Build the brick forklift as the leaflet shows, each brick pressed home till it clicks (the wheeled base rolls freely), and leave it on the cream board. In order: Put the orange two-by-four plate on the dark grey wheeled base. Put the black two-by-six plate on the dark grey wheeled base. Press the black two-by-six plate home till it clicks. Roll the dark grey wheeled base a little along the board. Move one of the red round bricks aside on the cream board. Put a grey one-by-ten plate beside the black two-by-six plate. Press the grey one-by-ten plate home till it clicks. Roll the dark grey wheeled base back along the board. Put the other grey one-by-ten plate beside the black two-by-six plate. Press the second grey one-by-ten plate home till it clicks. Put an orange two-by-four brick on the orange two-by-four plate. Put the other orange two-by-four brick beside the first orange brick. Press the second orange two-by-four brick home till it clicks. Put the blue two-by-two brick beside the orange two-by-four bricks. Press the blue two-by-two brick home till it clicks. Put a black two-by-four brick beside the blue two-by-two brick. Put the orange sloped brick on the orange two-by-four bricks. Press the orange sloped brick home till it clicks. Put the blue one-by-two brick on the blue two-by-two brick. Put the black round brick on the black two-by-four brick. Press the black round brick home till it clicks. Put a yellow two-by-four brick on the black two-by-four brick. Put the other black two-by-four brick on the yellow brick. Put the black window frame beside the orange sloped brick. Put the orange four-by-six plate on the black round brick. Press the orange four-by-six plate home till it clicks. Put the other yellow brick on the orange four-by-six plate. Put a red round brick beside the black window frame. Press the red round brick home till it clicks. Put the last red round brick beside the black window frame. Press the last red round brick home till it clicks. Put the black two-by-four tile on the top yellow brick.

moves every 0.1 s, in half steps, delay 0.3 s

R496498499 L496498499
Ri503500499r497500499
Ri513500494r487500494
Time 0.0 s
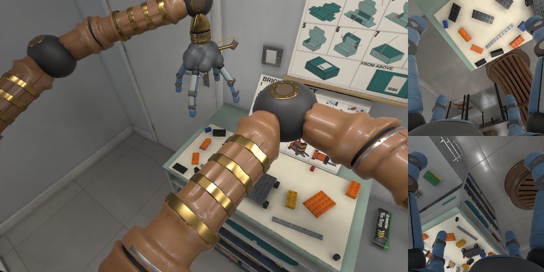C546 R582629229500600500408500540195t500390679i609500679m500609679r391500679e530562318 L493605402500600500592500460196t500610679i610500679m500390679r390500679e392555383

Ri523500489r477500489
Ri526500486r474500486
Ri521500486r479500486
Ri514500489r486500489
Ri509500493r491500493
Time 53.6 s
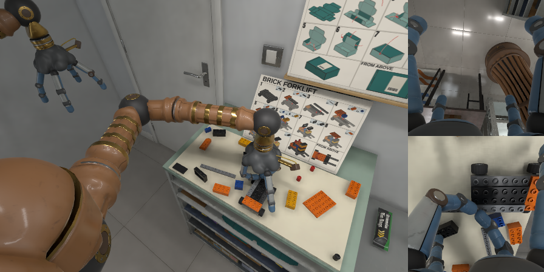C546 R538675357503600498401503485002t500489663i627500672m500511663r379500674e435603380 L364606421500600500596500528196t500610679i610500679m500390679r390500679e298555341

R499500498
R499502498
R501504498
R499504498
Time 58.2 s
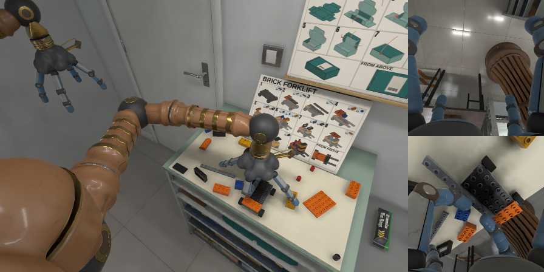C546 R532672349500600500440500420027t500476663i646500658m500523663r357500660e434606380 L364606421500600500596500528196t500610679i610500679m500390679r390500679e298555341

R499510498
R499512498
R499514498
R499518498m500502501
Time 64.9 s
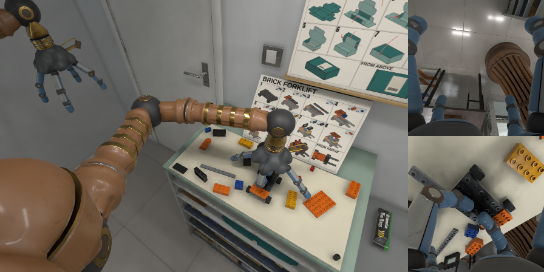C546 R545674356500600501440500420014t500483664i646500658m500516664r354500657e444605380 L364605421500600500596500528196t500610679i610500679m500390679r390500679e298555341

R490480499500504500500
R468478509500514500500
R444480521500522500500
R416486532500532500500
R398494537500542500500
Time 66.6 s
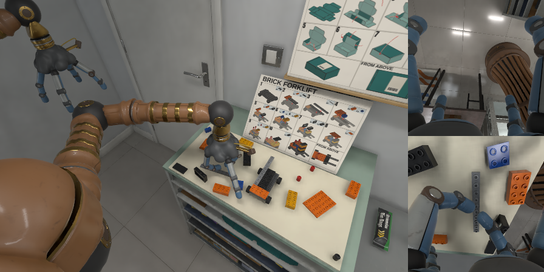C546 R505675372500600500406500466013t500484663i646500658m500516663r354500657e401602374 L364606421500600500596500528196t500610679i610500679m500390679r390500679e298555341

R499510498
R499524498
R499528498500498500500
R499526498
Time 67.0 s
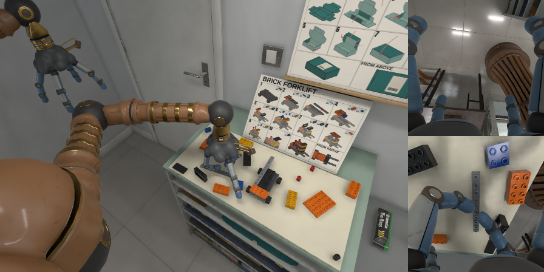C546 R504676372500600500406500466013t500484663i646500658m500516663r354500657e401602374 L364605421500600500596500528196t500610679i610500679m500390679r390500679e298555341

R499522498
R499516498
R499510498
R499506498
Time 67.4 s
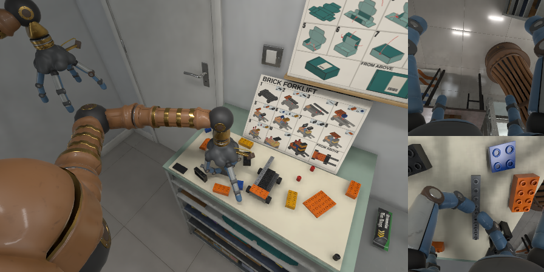C546 R504683372500600500406500466013t500484663i646500658m500516663r354500657e401606373 L364606421500600500596500528196t500610679i610500679m500390679r390500679e298555341

hold
hold
Rt500503500m500497500
Rt500505500m500494500
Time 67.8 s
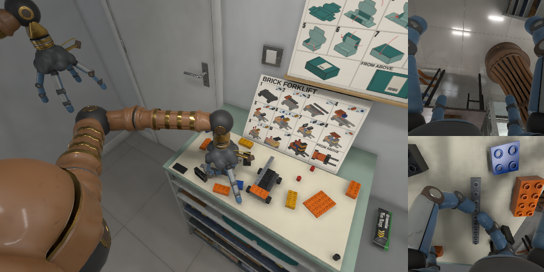C546 R504685372500600500406500466013t500484663i646500658m500516663r354500657e401607373 L364606421500600500596500528196t500610679i610500679m500390679r390500679e298555341

Rt500505500
Rt500505500m500494499
Rt500505500m500494499
Rt500501499i499500500m500497498r500500501
Rt500503496i495500505m500494494r504500504
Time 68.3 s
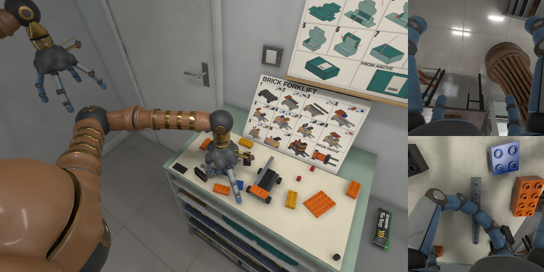C546 R504684372500600500406500465002t500489664i646500658m500511664r354500657e401606373 L364605421500600500596500528196t500610679i610500679m500390679r390500679e298555341

Ri492500506r508500506
Ri492500506m500494496r508500506
Ri492500506r508500506
Ri492500505r508500506
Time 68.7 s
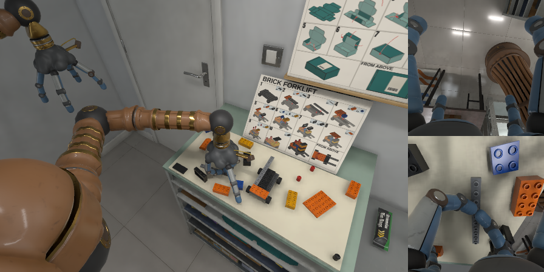C546 R504685372500600500406500466002t500489663i642500661m500511663r358500661e401606373 L364606421500600500596500528196t500610679i610500679m500390679r390500679e298555341

Ri492500505m500495496r508500505
Ri492500505r508500505
R501496498i494500504r508500505
R501486498i494500504r507500504
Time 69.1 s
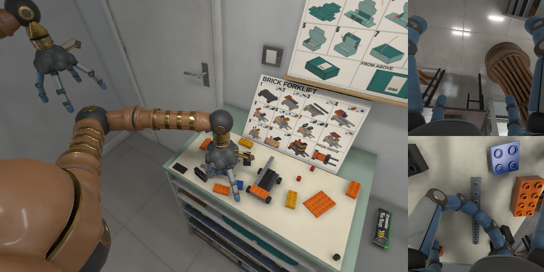C546 R504685372500600500406500465002t500489663i631500668m500511663r368500668e401606373 L364606421500600500596500528196t500610679i610500679m500390679r390500679e298555341

R499470498i494500504r506500504
R497448497
R499426498e496466505
R499400498e502454507
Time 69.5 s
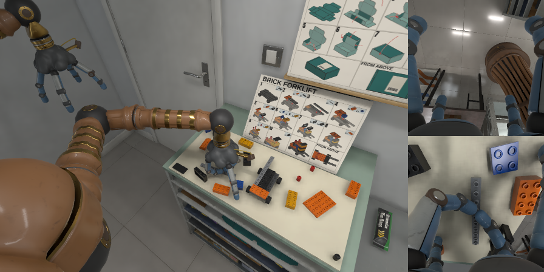C546 R505682372500600500406500465003t500489663i624500673m500511663r377500673e401605373 L364606421500600500596500528196t500610679i610500679m500390679r390500679e298555341

R499382498e506442508
R504376495
R510384486
R527414471
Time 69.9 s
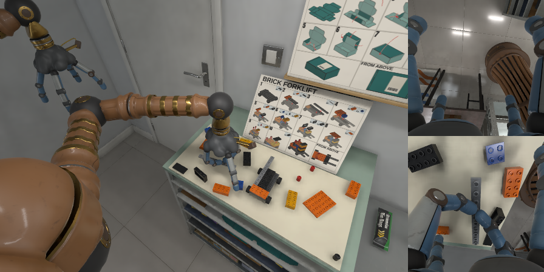C546 R504661372500600500406501466003t500489663i621500675m500511663r378500675e401594375 L364605421500600500596500528196t500610679i610500679m500390679r390500679e298555341

R548448456
R568478453
R579494458499494502500
R582498470500478500500
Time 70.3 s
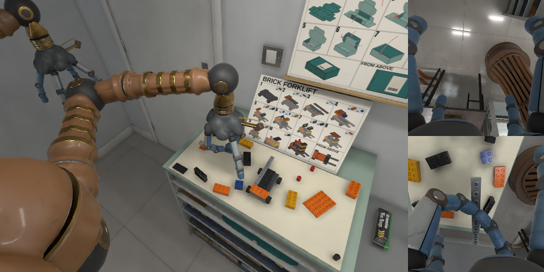C546 R510642366501600500406501465003t500489663i621500675m500511663r378500675e408583378 L363606421500600500596500528196t500610679i610500679m500390679r390500679e298555341

R578500481501460498500e582504512
R574504490501444498500
R570512497501436498500
R564518502501434498500
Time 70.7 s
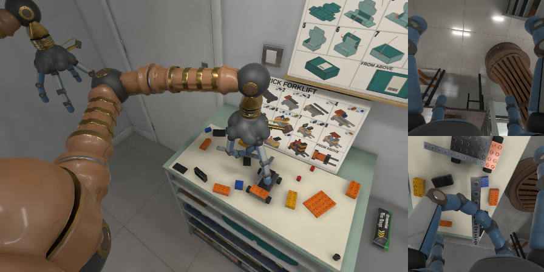C546 R529642360499600500413500450003t500489663i621500675m500511663r378500675e428581382 L364605421500600500596500528196t500610679i610500679m500390679r390500679e298555341

R561522505501432498500
R558530507501432498500
R556536508502434499500e549526498
R552548509502434499500e543536496 Le510508503
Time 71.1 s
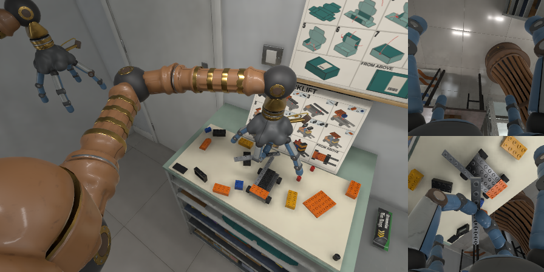C546 R545647361499600499455499411003t500489663i621500675m500511663r378500675e443581382 L364606421500600500596500528196t500610679i610500679m500390679r390500679e298555341

R547558510502438499500
R537564509503450497500
R524566505503464497500
R512550503501482498500
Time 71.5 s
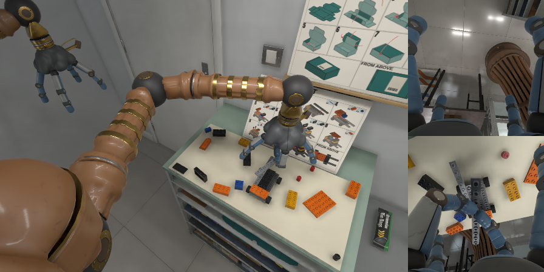C546 R556657363499600500497500400003t500489663i621500675m500511663r378500675e454587381 L364605421500600500596500528196t500610679i610500679m500390679r390500679e298555341

R502530499501494498500
R499512498
R497502497
Rm500496497
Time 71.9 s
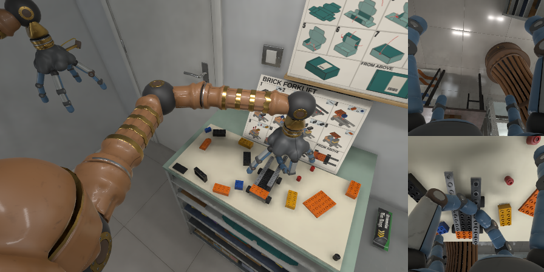C546 R560668364500600500515500401003t500489663i621500675m500511663r379500675e457594380 L364606421500600500596500528196t500610679i610500679m500390679r390500679e298555341

hold
R499500498
R499510498
R498520499501500498500
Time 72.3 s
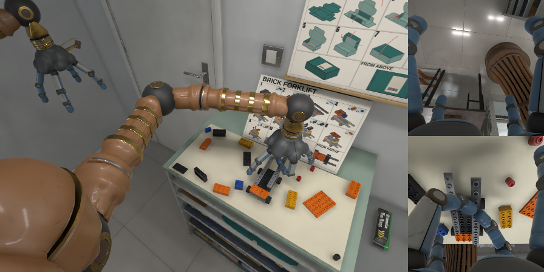C546 R559669364500600500515500401003t500489663i621500675m500511663r379500675e457594380 L364606421500600500596500528196t500610679i610500679m500390679r390500679e298555341

R498520499
R497514497
R499510498
R499506498
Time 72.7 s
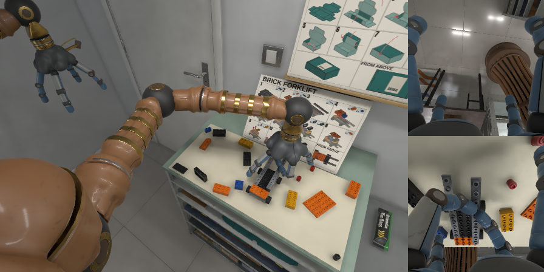C546 R559673364501600500515500401003t500489663i621500675m500511663r379500675e456596380 L364606421500600500596500528196t500610679i610500679m500390679r390500679e298555341

hold
hold
hold
R499500498498500499500
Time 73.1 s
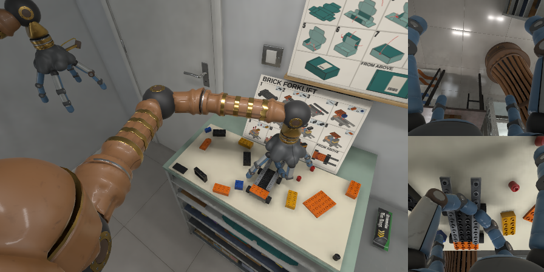C546 R559675364501600501515500401003t500489663i621500675m500511663r379500675e456597380 L364606421500600500596500528196t500610679i610500679m500390679r390500679e298555341

R499502498
R497502497
R497502495
R499500496499500498500
R499498498
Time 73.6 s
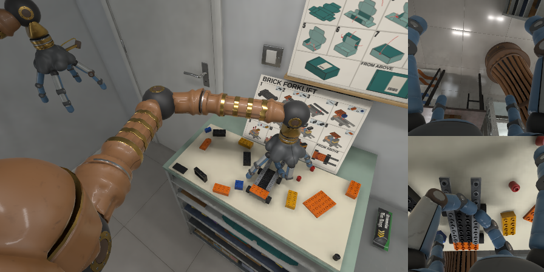C546 R559675364501600500515499401003t500489663i621500675m500511663r379500675e456598380 L364606421500600500596500528196t500610679i610500679m500390679r390500679e298555341

R499498498500500500500
R499498498
hold
hold
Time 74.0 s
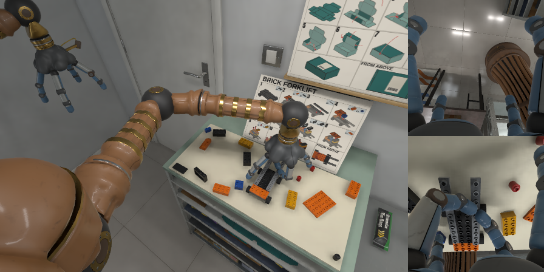C546 R559676364502600499515499401003t500489663i621500675m500511663r379500675e455598380 L364606421500600500596500528196t500610679i610500679m500390679r390500679e298555341

Rm500497498
Rt500501499m500499499
Rt500499500m500501500
Rt500498500
Rt500497500m500502500
Rt500496500i508500495m500505500r492500495
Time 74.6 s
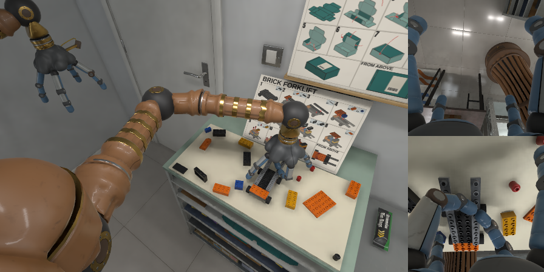C546 R559676364502600499515499401005t500488663i621500675m500512663r379500675e455598380 L364606421500600500596500528196t500610679i610500679m500390679r390500679e298555341

Ri516500490m500504500r485500490
Ri516500489r484500489
Ri515500489r485500490
Ri510500492r490500492
Ri507500494r493500494
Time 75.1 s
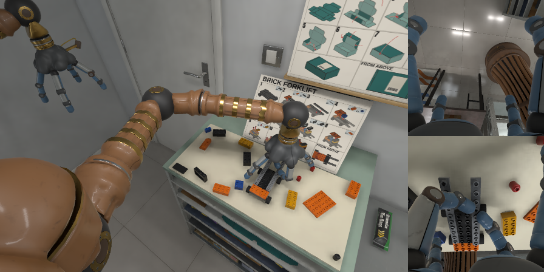C546 R559676364502600499515499401012t500484663i634500667m500516663r366500667e455598380 L364606421500600500596500528196t500610679i610500679m500390679r390500679e298555341

Ri504500497
Rr497500498
R499496498i501500499
R499488498
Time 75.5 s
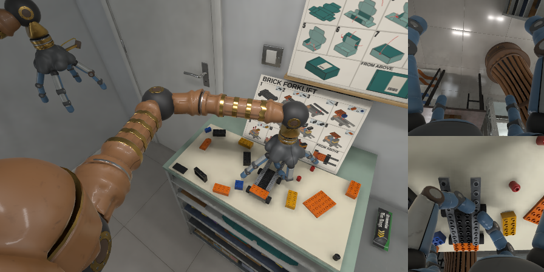C546 R559676364502600499515499401012t500484663i646500658m500516663r355500658e455598380 L364606421500600500596500528196t500610679i610500679m500390679r390500679e298555341

R497478495500502500500t500497500m500503499
R493474490500514500500t500492500m500508499
R488474484502528501500m500507500
R484482477502542501500
R479490471499552502500
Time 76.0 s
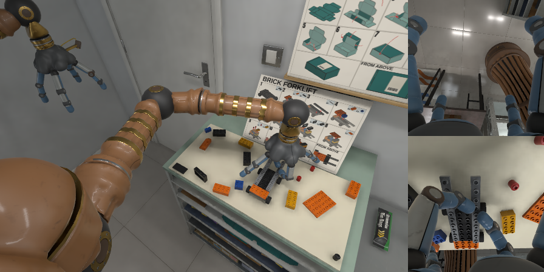C546 R559673364502600499513499401015t500483663i645500658m500517662r354500658e455596381 L364606421500600500596500528196t500610679i610500679m500390679r390500679e298555341

R476496468499558502500
R476498468502560501500e489500501
R479502473502552501500e489502501
R484502477499540502500e494504500
